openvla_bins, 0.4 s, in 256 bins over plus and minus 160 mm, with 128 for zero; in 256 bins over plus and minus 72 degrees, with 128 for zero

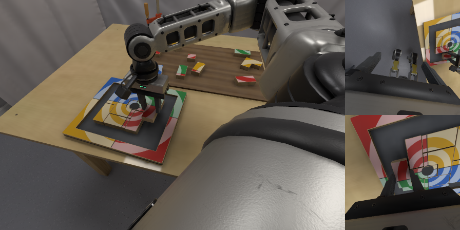R -69 -25 486, 0 62 78, -96 -22 18, 38. L -327 8 151, 0 62 78, 70 -56 45, 110. Base. Head -46 52. Camera 1192, 0 -62 -78

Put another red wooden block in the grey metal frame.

128 130 129 128 128 128 0 128 128 128 128 128 128 255 128 128 128 128 128
